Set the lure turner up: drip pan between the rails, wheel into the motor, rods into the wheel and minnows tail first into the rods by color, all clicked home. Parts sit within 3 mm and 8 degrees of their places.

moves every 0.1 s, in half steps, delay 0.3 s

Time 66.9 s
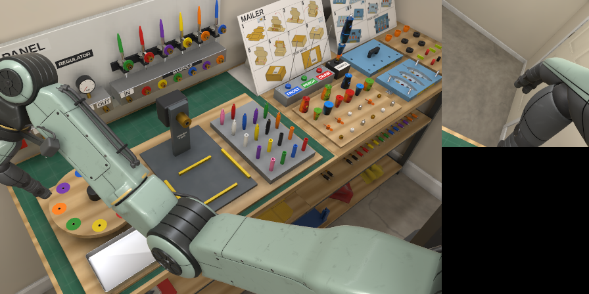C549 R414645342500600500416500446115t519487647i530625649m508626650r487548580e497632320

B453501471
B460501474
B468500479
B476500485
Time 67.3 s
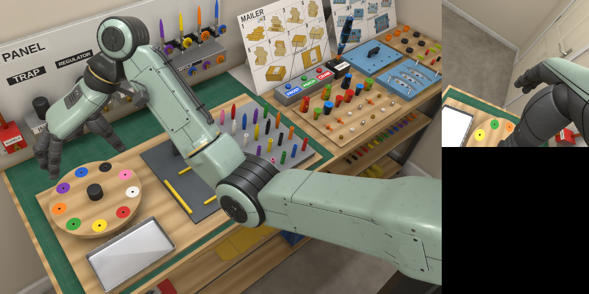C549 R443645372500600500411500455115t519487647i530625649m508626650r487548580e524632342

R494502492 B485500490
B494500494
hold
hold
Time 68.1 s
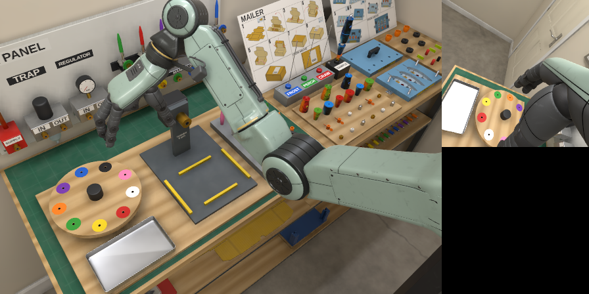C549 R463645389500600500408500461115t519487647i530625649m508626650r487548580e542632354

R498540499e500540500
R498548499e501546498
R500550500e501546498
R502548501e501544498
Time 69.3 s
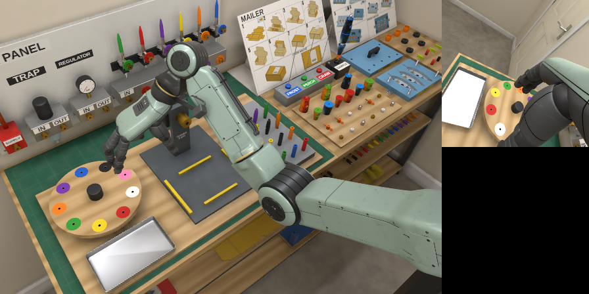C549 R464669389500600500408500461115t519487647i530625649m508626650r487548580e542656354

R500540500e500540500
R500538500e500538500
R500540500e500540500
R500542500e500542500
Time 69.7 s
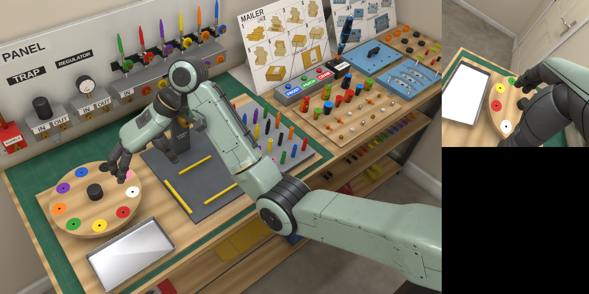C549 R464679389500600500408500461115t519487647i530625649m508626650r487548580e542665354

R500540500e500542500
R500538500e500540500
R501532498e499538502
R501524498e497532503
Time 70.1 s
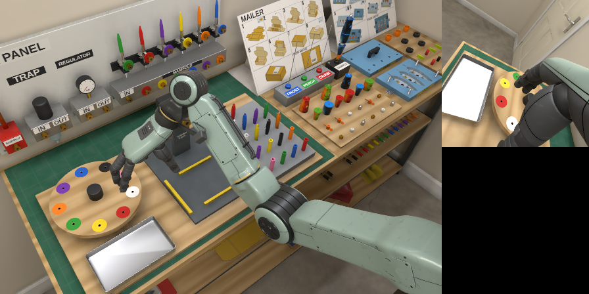C549 R464688389500600500408500461115t519487647i530625649m508626650r487548580e542674354

R500514500e499520502
hold
hold
R498498490502506501500t500501500i500497501m500499500
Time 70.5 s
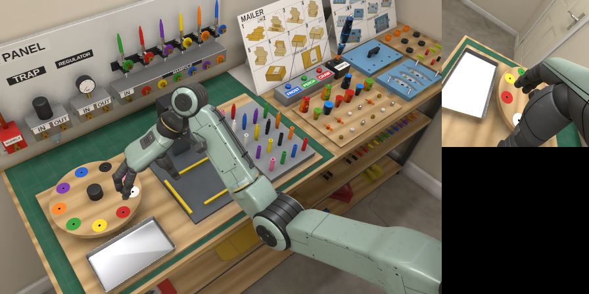C549 R464695389500600500408500461115t519487647i530625649m508626650r487548580e542682354

R493496481504514501500t500504501i500493501m500496500
R485492462509526502500t500507501i500490501m500492500
R483490442512538502500t500509501i500490500m500490500
R483492426512550505500t500510500i500491499m500490500
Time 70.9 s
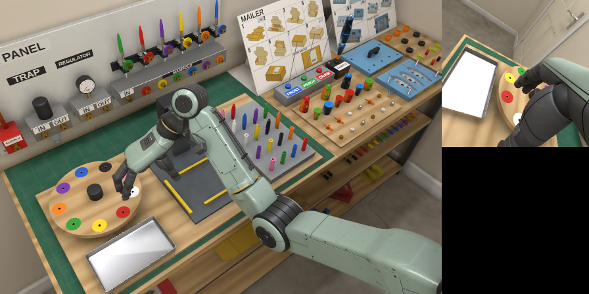C549 R464695389499600500407500463115t520487648i530624649m508626650r487548580e542684353

R484494419508558509500t500511500i500490500m500490500
R491502417504560511500t500511500i500490500m500489500
R497510422500560513500t500511500i500490500m500489500
R502524426495560512500t500511500i500490500m500489500
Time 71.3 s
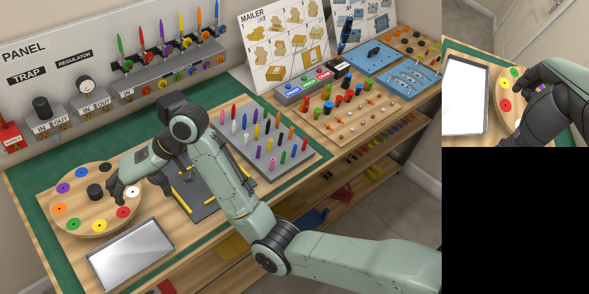C549 R460693378498600508400499490095t520498649i530610650m508614650r487548580e541693341

R505538429494560510500t500510500i500490500m500490500
R508554434495560509500t500510500i500489500m500490500
R510564441496556507500t500509500i500489500m500489500
R510566454498548506500t500509500i500489500m500489500
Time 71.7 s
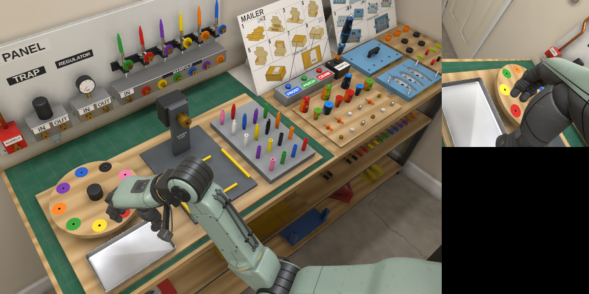C549 R459696360493599510407490536067t520512649i530597650m508600650r487548580e544705323

R508558465499536504500t500510500i500495500m500489500
R506540477500522500500t500510500i500495500m500495500
R503522490501512498500t500503500m500496500
R501510496t500503500
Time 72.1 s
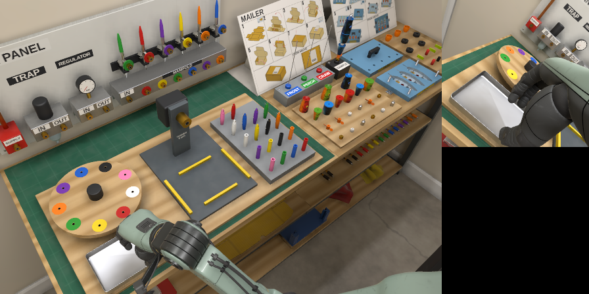C549 R461708348490599510431486571042t520524649i530583650m508586650r487548580e552714307

Rt500506499i500496499m500495499r500500499
Rt500502500i501500500m500499500r499500500
Rr499500500
R499502502t499500500i500499500m500499500r500500501
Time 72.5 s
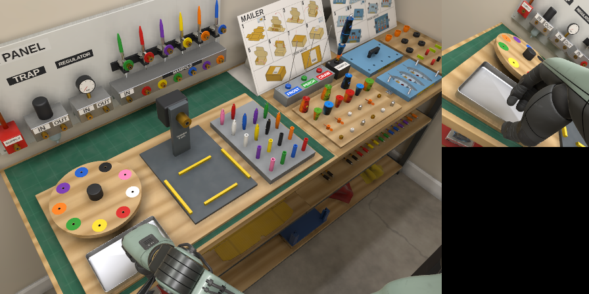C549 R462714344491599512440486579028t520531649i530578650m508579650r487548580e555716304

R497514500497500500500t500504500i500494500m500495500r501500500
R497528500t500505500
R498534499t500505500i500495500m500495500
R501530498t500505500i500494500m500495500
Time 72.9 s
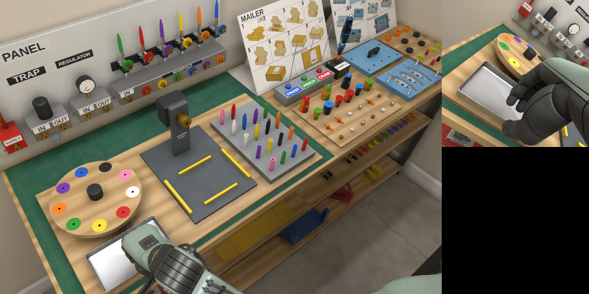C549 R462715344491599512440486579024t520534649i531578650m508578650r486548580e555716304

R501522498t500504500i500494500m500495500
R500514500t500505500i500494500m500495500
R500508500t500505500i499500500m500495500
Rt500505500m500495500
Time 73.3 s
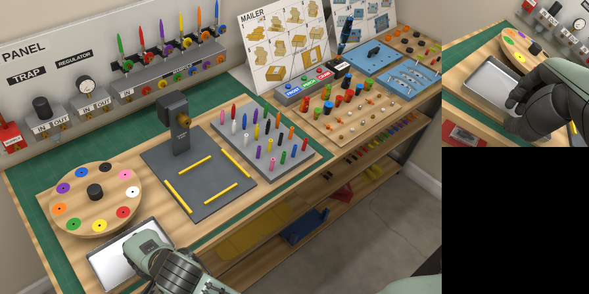C549 R462721344492599510440487579011t520540649i531570650m508571650r487548580e558717303

Rt500505500m500496500
R500500500t500508497i499493498m500496498
Rt502524490i498485495m499489493r500500497
Rt505538480i496479491m498481488r500500496
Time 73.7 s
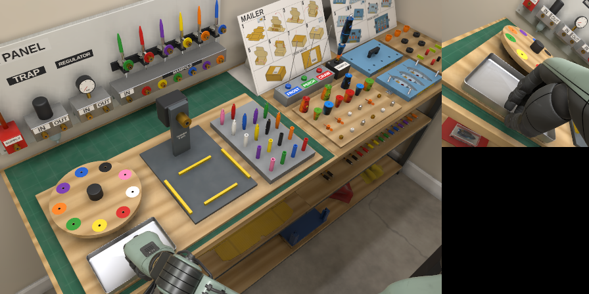C549 R462723344491599510440487579002t520545649i530567650m508565650r487548580e559718303

R500494500t506541477i496480490m498480487
R502486501i496479490m498479488r500500496
R505470504t506540478i498478490
R508458509r500500497
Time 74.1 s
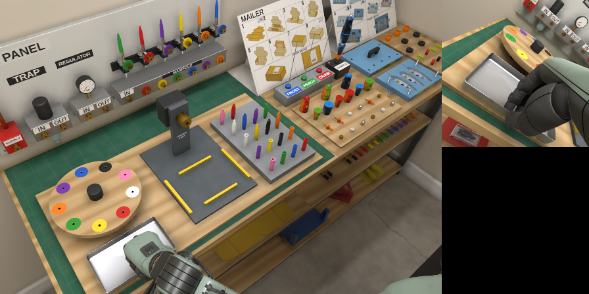C549 R462723344491599510440487579000t520548648i530564650m508564650r487548577e559718303

R519452527t505539479r500501497
R534456544
R551470564502502501500r500501497
R562486578502504501500
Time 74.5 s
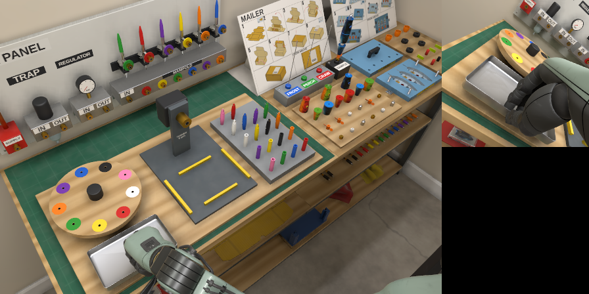C549 R463717345491599510440487579000t520549648i531564650m507564650r487548573e557716304

R569496583502504501500r499501498
R569498583504506501500
R567500585504506501500i495480490m498477485r500502498
R569500586503506503500
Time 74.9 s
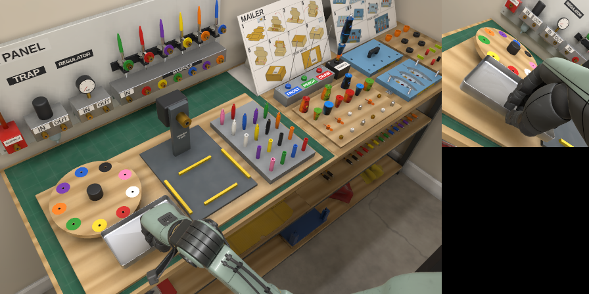C549 R473711358491599511441486580000t520549648i531563650m507565650r487550569e559717310

R569500586503506503500
R569502583504506501500
R567504582504506501500
R564506579503506503500
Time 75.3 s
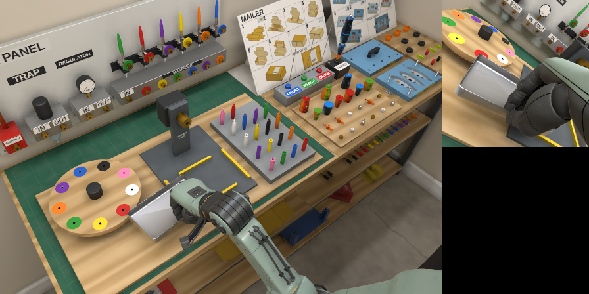C549 R488710377489599513444483581000t519549648i530563650m509566651r487552567e567719316

R554510566
R543510551
R527508533
R514504517
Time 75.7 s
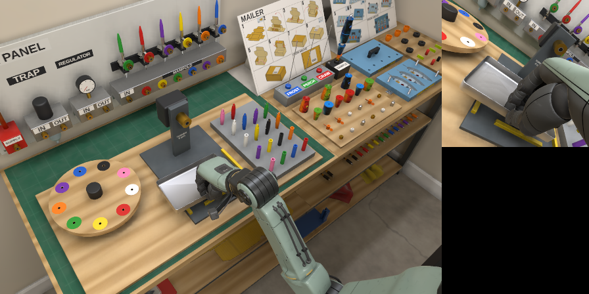C549 R503711396488598515447481583000t520549648i530564650m509565650r487552567e574720321

R506502505
hold
hold
hold
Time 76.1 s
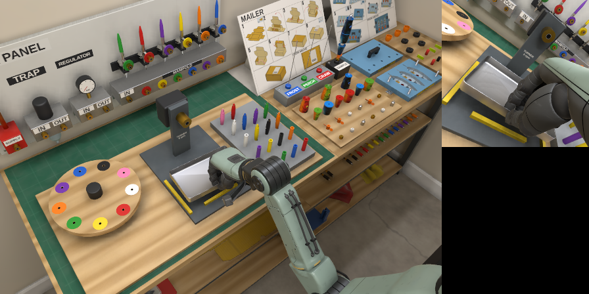C549 R509713404488598515448481583000t520549648i530564650m509565650r487552567e577720324

R500502500500498500500
R499506502500494500500
R499510502499490502500
R499514502497490500500
R502518501497494500500
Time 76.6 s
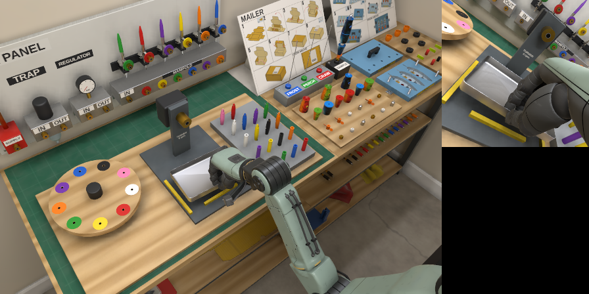C549 R509714404488598515447481583000t520549648i530564650m509565650r487552567e577720324

R500520500499496502500
R500516500
R500508500
R500504500
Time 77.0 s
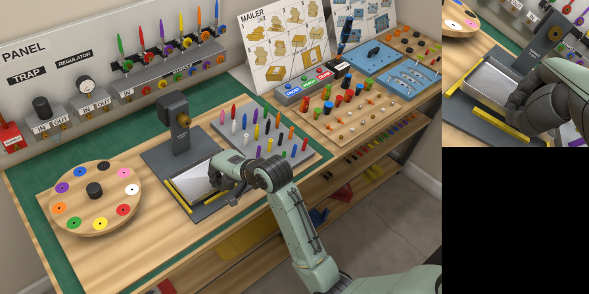C549 R509717405487598513442482580000t520549648i530564650m509565650r487552567e579720324

hold
hold
Rt503530486i497484493m497483490
Rt501511496i499494498m499494497
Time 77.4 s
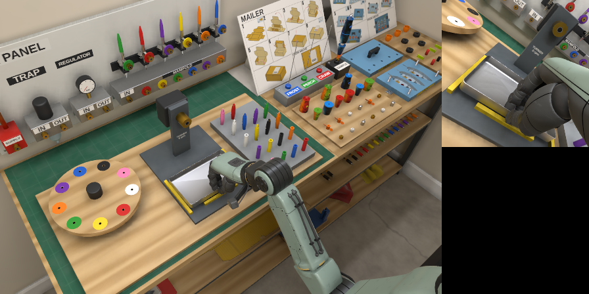C549 R509719405487598513441482579000t520549648i530564650m509564650r487552567e580721323

R500500500t500499500i499500500m499500500
Ri499501500m498501500
hold
Rt500499499i500500499m500500499
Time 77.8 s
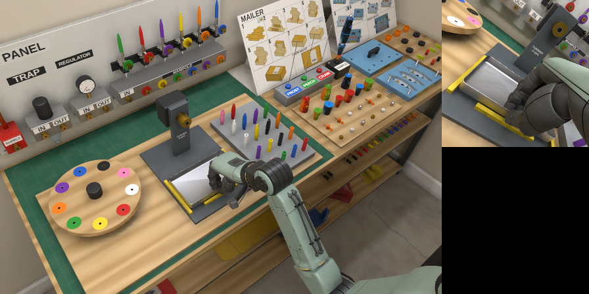C549 R509719405487598513441482579000t521548648i530565650m511565650r487552567e580721323

Rt500497500i500502499m500502499
Rt500493500i500507499m499507499r500498504
Rt499488501i501511500m499510500r500497507
Rt499482501i501511500m499511500r500497508
Ri501510501m499510501r500499507
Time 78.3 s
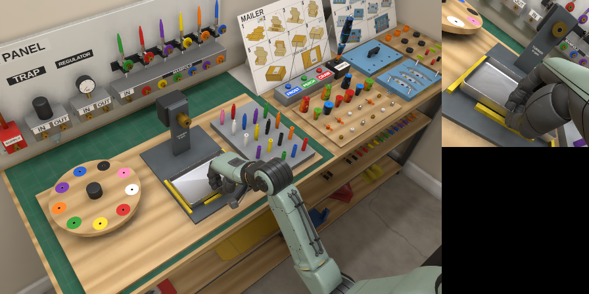C549 R509719405487598513442482579002t520546647i530567650m510567650r487552567e580721323

Rt500490500i500509500m500510500r500500505
Rt500492500i500510500m500510500r500500503
Rt500491500i500510500m500510500r500500502
hold
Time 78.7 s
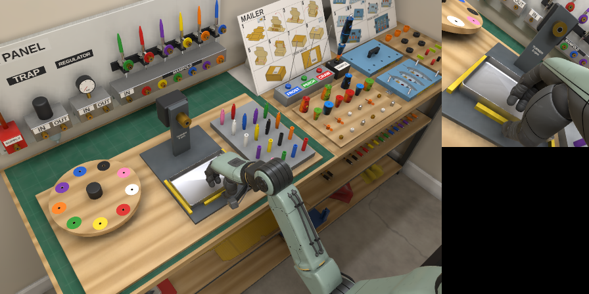C549 R509719405487598513442482579031t519530648i531580650m508580650r487548576e580721323

Rt500497500
hold
hold
hold
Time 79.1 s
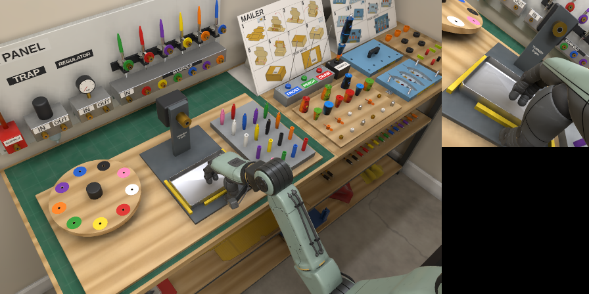C549 R509719405487598513442482579053t519520648i531592650m508592650r487548579e580721323

hold
R500496500
R500490500
R494480501
R474468499498494499500
R449458499496490499500
R418464499491484498500
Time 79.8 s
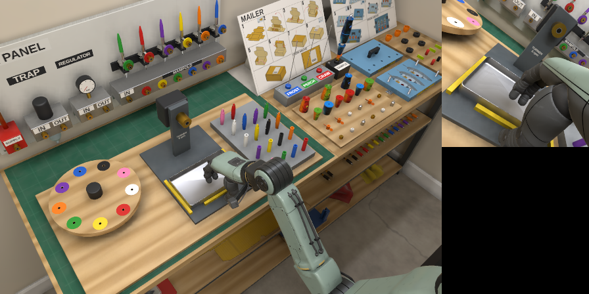C549 R509718405487598513442482579055t519519648i531593650m508593650r487549580e580721323

R390474497490478497500
R375482497490476497500
R369488495490476499500
R369488492490476499500
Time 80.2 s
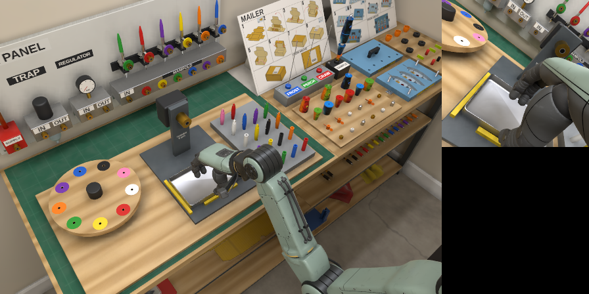C549 R498711404487599508436485575055t519519648i531593650m508593650r487549580e571716331

R370484490490478499500
R376480490492480501500
R384480489493482502500
R394480487493484502500
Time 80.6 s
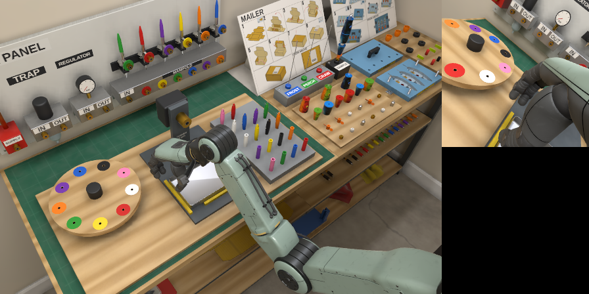C549 R470708403490599498423493563055t519519648i531593650m508593650r487549580e553703340

R403482485494486501500
R408484486496488502500
R418494486496488502500
R429504488496490502500
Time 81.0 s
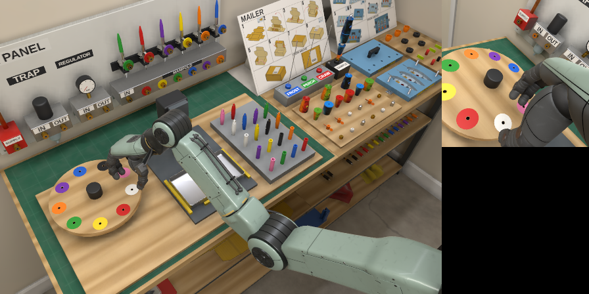C549 R444704400492599490414498551055t519519648i531593650m508593650r487549580e538686346

R451510490497494503500
R474512497500498503500
R490512499
hold
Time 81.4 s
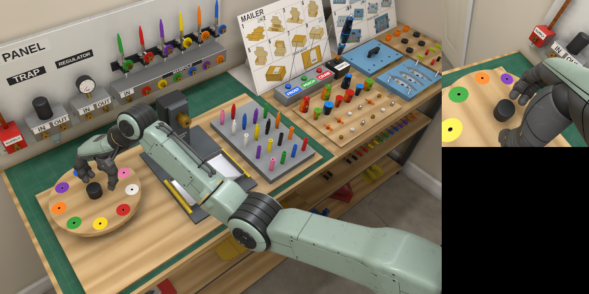C549 R426702396494599485410501543055t519519648i531593650m508593650r487549580e527669348

hold
hold
R500512503t500503500i500498500m500498500
R499524504t500506500i500495500m500495500
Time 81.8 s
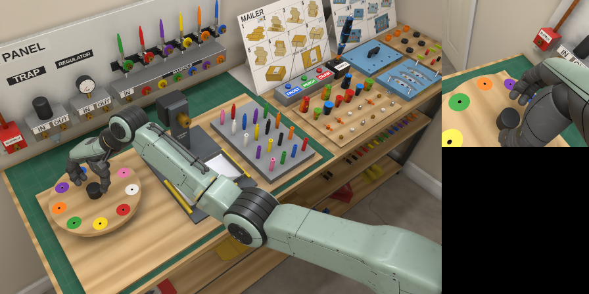C549 R423704396493599484409501542055t519519648i531593650m508593650r487549580e525667348

R501528506i500495500
R502524504500498503500t500504500i500495500m500495500
R500518503t500503500i500495500m500495500
R500514503500500500500t500503500i500495500m500495500
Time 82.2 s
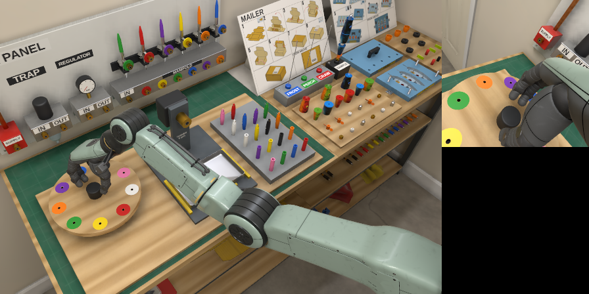C549 R423707396493599484409500542049t519522648i531591650m508591650r487549580e525667348

Rt500503500i500495500m500495500
Rt500503500i500495500m500495500
R500500500t500503500i499500500m500495500
Rt500499500i500499500m500499500
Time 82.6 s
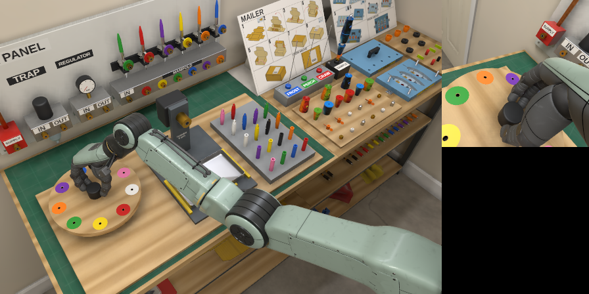C549 R423711397492598484409499542038t520527648i531584650m508584650r487549580e526668348

Rt501516497i499491498m500494498r500500498
Rt503531490i498483495m499487494r500500496
Rt503531490m499486494
Rt503532490i498482495m499485495r500500496
R500494500t503532490m500485495r500500497
